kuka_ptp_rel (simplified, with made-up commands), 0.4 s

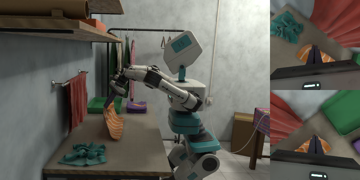R joints 122 52 -107 98 -91 74 88, 584 -278 947, 51 0 -86, -58 -74 -34, 2. L joints 122 23 -106 91 -89 74 110, 585 82 949, 51 0 -86, 57 -74 34, 2. Torso joints 202. Base. Camera 398 1457 1349, 0 -98 -20, -100 0 3

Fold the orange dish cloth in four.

R: PTP_REL {A1 -4.11, A2 -3.61, A3 -1.98, A4 -6.09, A5 -2.78, A6 -6.44, A7 -1.19}
R: GRIP(5.2)
L: PTP_REL {A1 -4.42, A2 -2.55, A3 -1.77, A4 -6.62, A5 -3.72, A6 -3.96, A7 -2.57}
L: GRIP(0.0)
SET_torso({t1 1.0})
